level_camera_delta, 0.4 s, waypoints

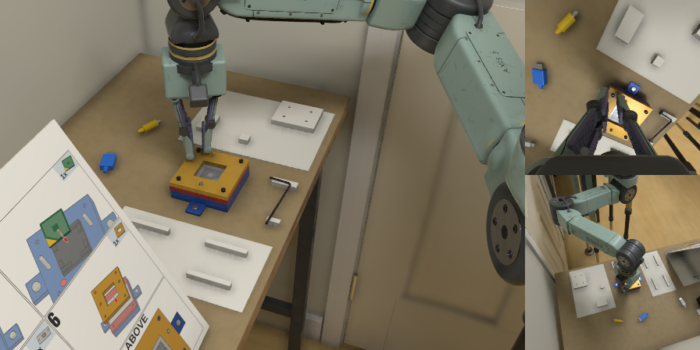R -84 540 717, 0 100 1, 99 0 16, 13. Base. Camera 594, 2 64 76, 100 -3 0

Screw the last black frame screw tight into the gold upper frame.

R504507503500395499500 B500500500
